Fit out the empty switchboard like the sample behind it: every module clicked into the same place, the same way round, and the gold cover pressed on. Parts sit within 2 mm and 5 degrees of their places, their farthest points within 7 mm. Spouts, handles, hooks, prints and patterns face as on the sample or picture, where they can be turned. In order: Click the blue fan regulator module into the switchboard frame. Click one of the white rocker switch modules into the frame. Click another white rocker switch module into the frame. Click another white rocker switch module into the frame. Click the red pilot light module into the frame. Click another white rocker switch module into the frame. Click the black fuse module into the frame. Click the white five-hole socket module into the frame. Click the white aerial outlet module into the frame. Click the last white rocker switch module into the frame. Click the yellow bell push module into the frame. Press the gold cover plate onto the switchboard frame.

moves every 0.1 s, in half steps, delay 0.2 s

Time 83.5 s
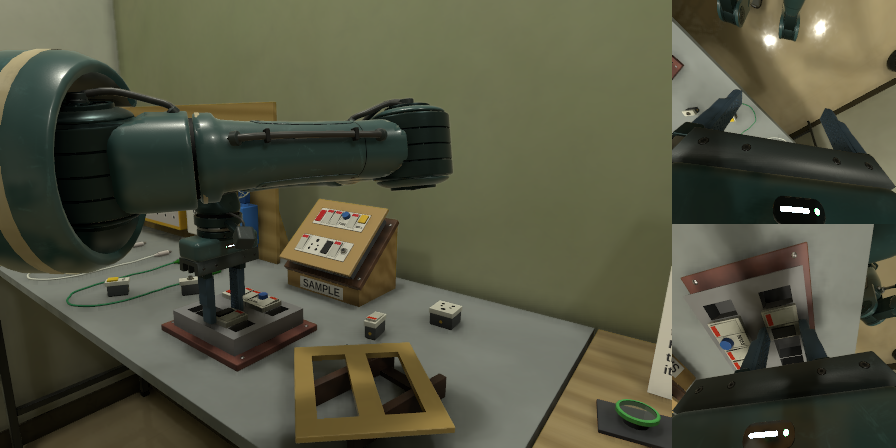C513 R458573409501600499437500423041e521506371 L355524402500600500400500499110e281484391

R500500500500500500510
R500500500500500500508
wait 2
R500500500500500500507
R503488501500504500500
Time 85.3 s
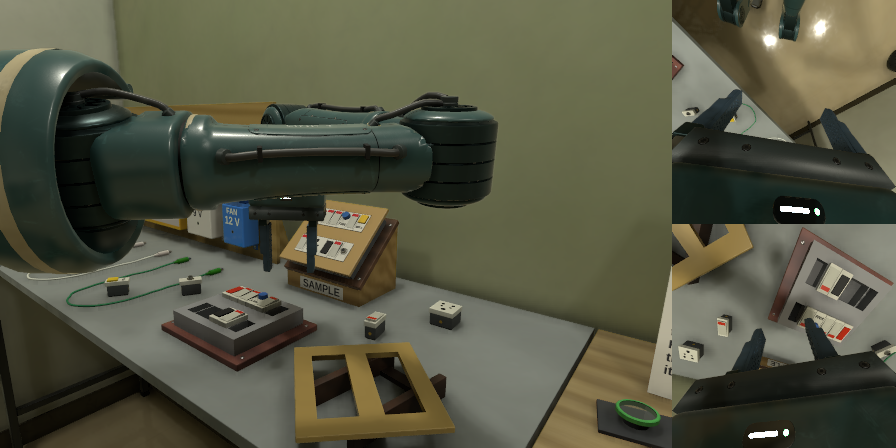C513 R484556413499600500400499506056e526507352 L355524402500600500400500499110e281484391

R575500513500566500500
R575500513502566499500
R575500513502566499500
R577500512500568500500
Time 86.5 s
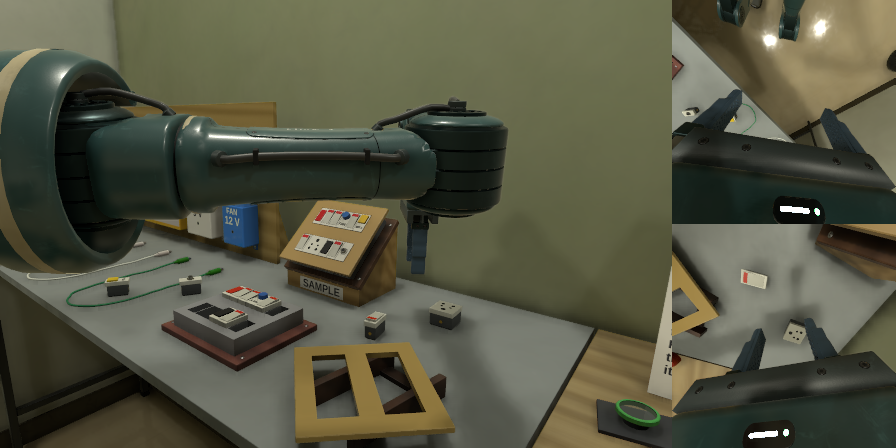C513 R536558422499600500512500599056e527508347 L355524402500600500400500499110e281484391

R542544506500554500500
R527542504500542500500
R513534501502528499500
R503520501502514499500
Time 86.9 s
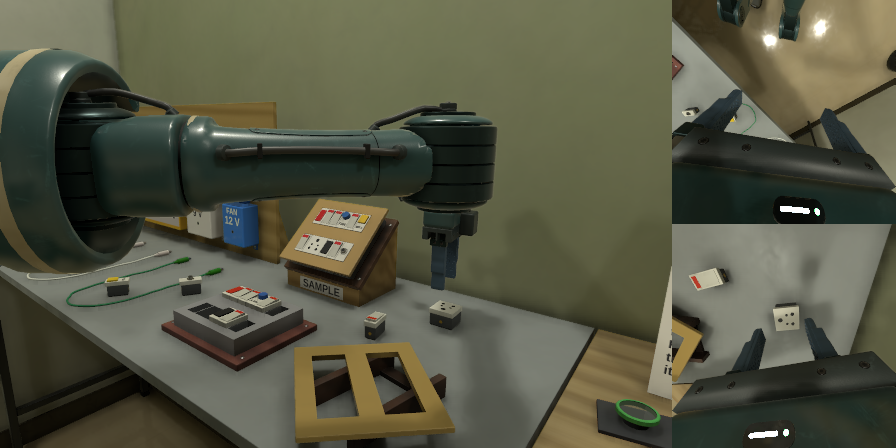C513 R548566424499600500554501584056e526508352 L355524402500600500400500499110e281484391

hold
hold
R500500500500500500500
R500500500
hold
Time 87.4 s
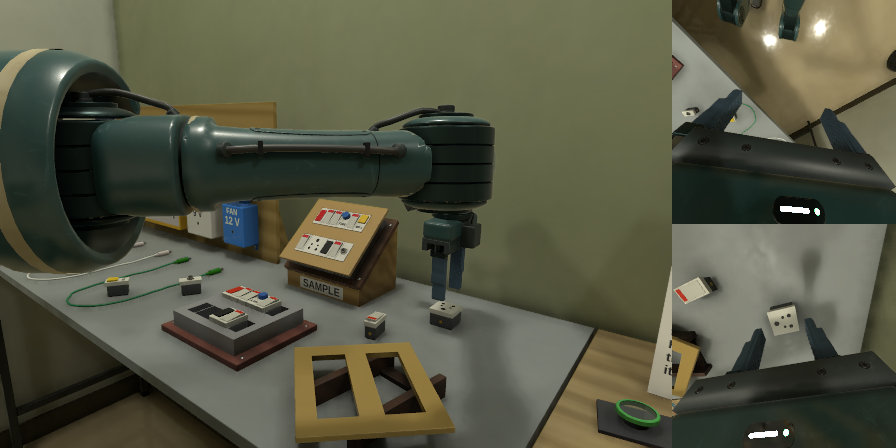C513 R549570424500600500562500579056e526509352 L355524402500600500400500499110e281484391

hold
R500520500
R500538500500498500500
R500536500
R500524500500500500460
R500512500500500500460
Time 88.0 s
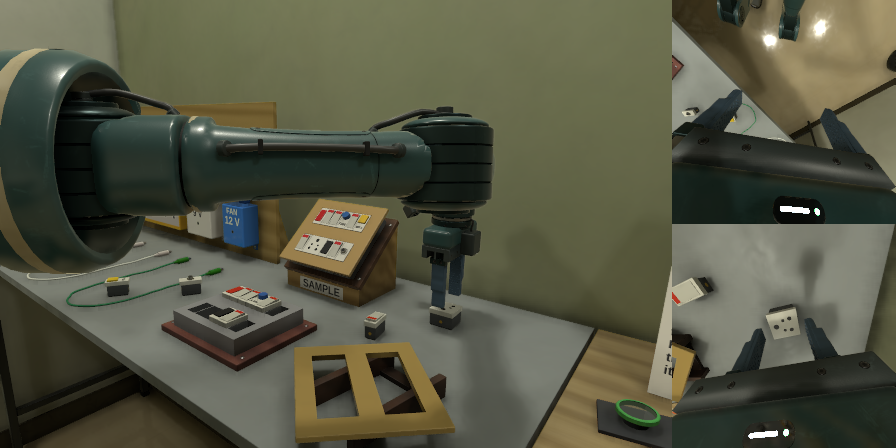C513 R549574424500600500561500579056e526509353 L355524402500600500400500499110e281484391

R500504500500500500460
hold
hold
hold
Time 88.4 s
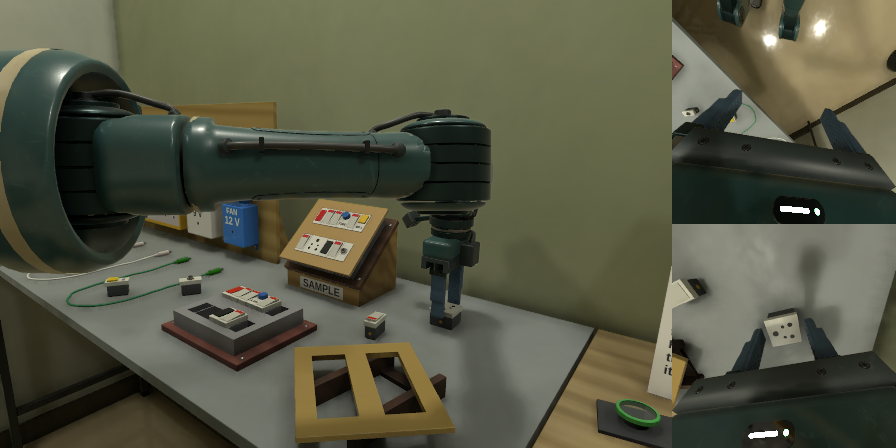C513 R549577424500600500561500579056e526510353 L355524402500600500400500499110e281484391

R500500500500500500460
R500500500500500500490
R500496500500500500490
R497484499500496500490
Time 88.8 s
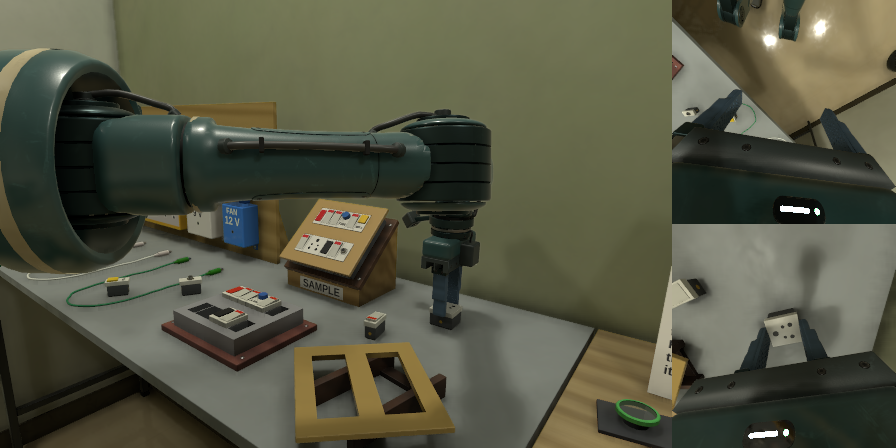C513 R549577424500600500561500579041e526510353 L355524402500600500400500499110e281484391

R494470499500488500500
R482458497500474500500
R469450496500460500500
R452450495500444500500
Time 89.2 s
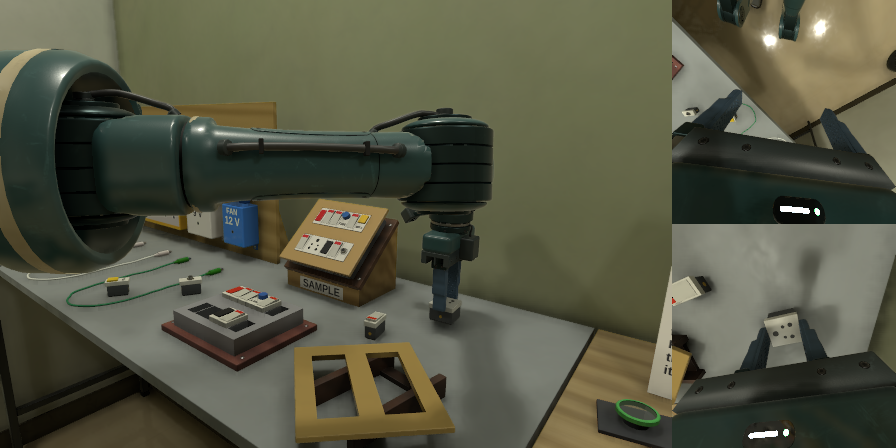C513 R548574424500600500558500582041e526509352 L355524402500600500400500499110e281484391

R439458494499436498500
R431468492497434499500
R428476492498434501500
R426482493499432503500
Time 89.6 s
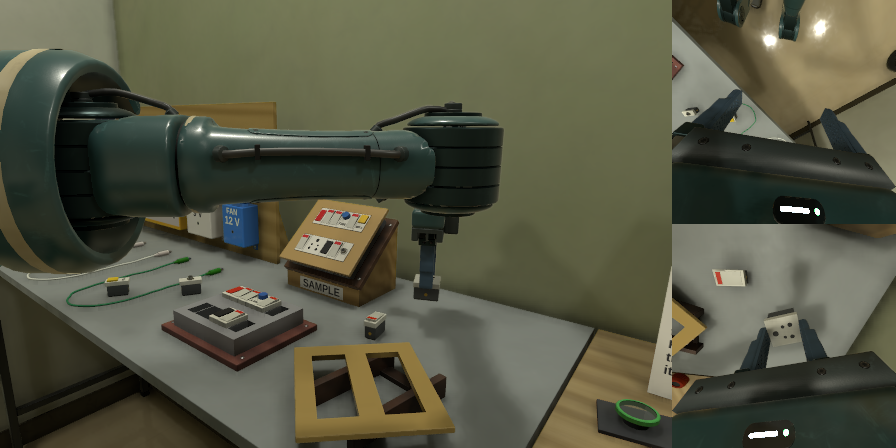C513 R540564423500600500527499596041e527508348 L355524402500600500400500499110e281484391

R424486492500432500500
R424492492500434500500
R424494492498434501500
R424496492498432501500
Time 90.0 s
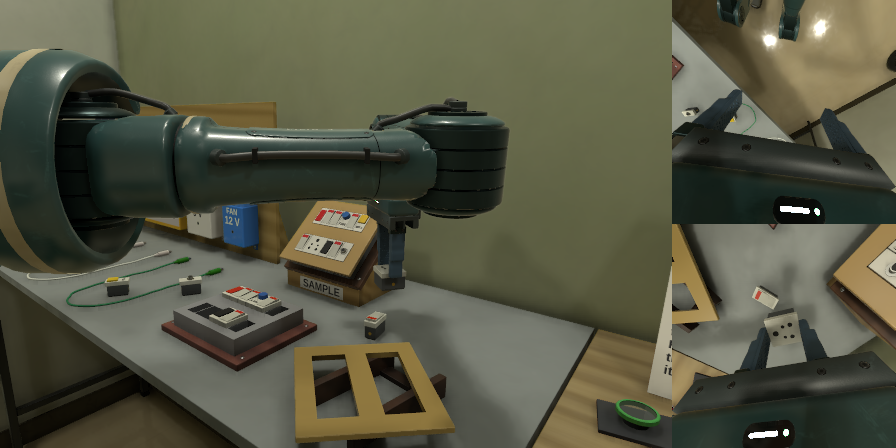C513 R522559421501600500470500595041e527508346 L355524402500600500400500499110e281484391

R424496492500432500500
R424498492500432500500
R421500492498432501500
R422502490498434501500
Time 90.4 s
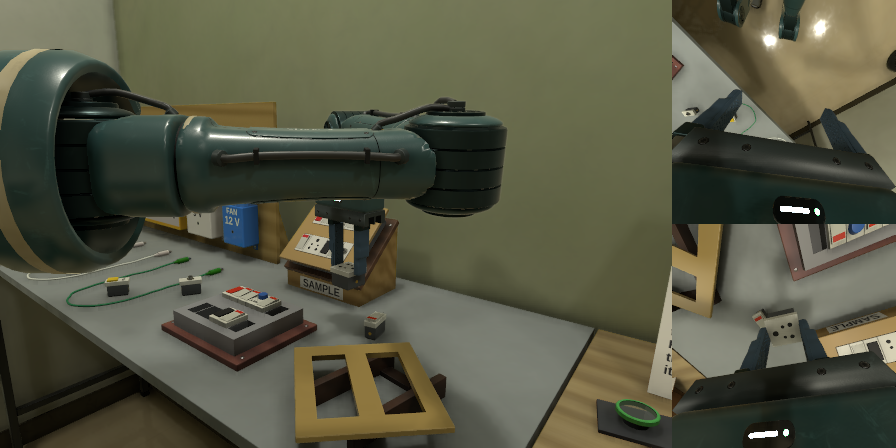C513 R505558420501600500427500568041e527508348 L355524402500600500400500499110e281484391

R424502492500434500500
R424502492501434502500e494494535 Le500500500
R422502493499432503500e492492539
R424502492498432501500e490494544
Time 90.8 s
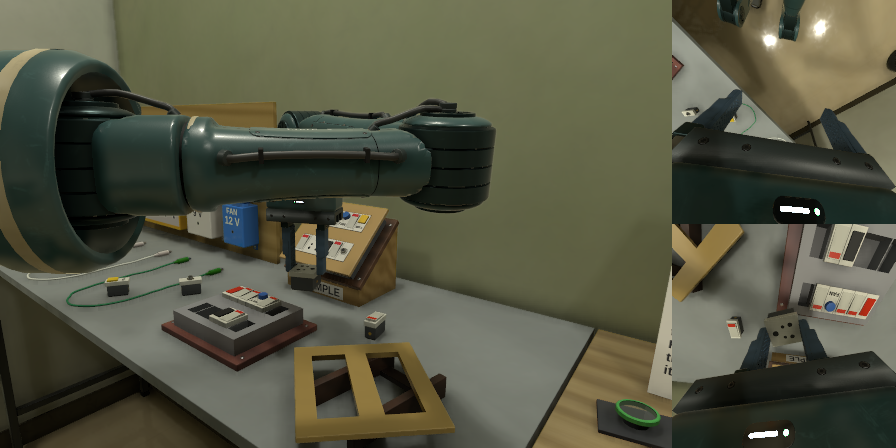C513 R490558418501600500404501529041e526508354 L355524402500600500400500499110e281484391

R425506491500434500500
R424508492500434500500
R425510491500434500500
R432514491500440500500
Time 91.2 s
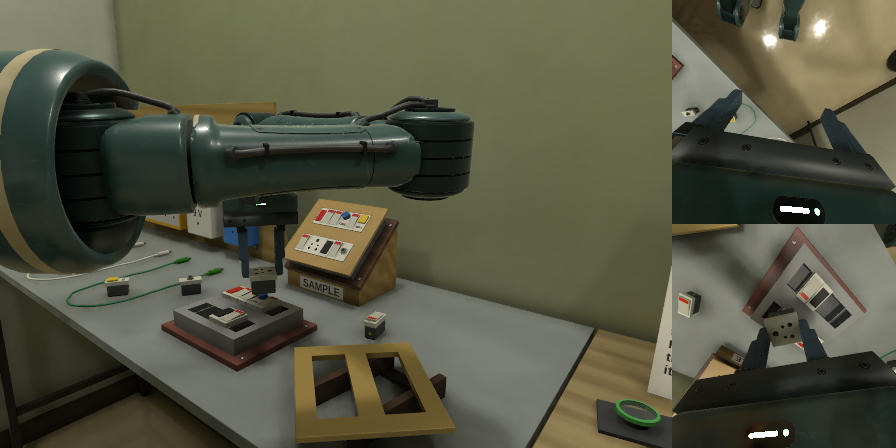C513 R471559416500600500404500471041e524507364 L355524402500600500400500499110e281484391

R441516493500446500500
R459518495498460501500
R476520499499474503500
R488514500501488502500
